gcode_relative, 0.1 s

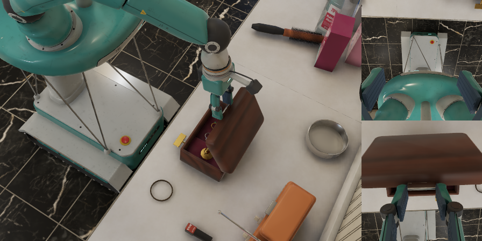R 614 -145 200, 22 0 -98, -1 -100 0, 40. L 438 35 401, 0 0 -100, 0 -100 0, 96. Camera 795 -694 1091, -24 44 -86, 86 52 3

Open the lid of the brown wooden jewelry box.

T1 G91 G1 X14.5 Y-0.4 Z4.4 A-0.1 B0.5 C-0.4 S34.0
